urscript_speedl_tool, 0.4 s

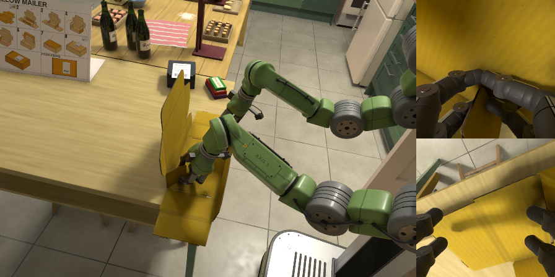R 136 723 822, -27 96 11, -55 -6 -83, 88, tips 18 -53 147, 18 51 147, -18 53 147, -18 -53 147. L 0 739 582, -35 93 14, 29 25 -92, 0, tips 18 1 142, 18 -8 144, -18 -8 146, -18 8 147. Base. Camera 1538, 6 70 71, 100 -9 0

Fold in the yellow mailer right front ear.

speedl(in_tool([-0.170, -0.033, -0.040, -0.01, 0.19, -0.32]), a=5) # right
rq_move(73) # right
set_thumb([0.000, 0.000, 0.000]) # right
set_index([0.000, 0.002, 0.001]) # right
set_middle([0.000, 0.000, 0.000]) # right
set_ring([0.000, 0.000, 0.000]) # right
speedl(in_tool([-0.001, 0.000, 0.001, 0.00, 0.00, 0.00]), a=5) # left
rq_move(255) # left
set_thumb([0.000, 0.000, 0.000]) # left
set_index([0.000, 0.000, 0.000]) # left
set_middle([0.000, 0.000, 0.000]) # left
set_ring([0.000, 0.000, 0.000]) # left
set_base([0.000, 0.000, 0.000])
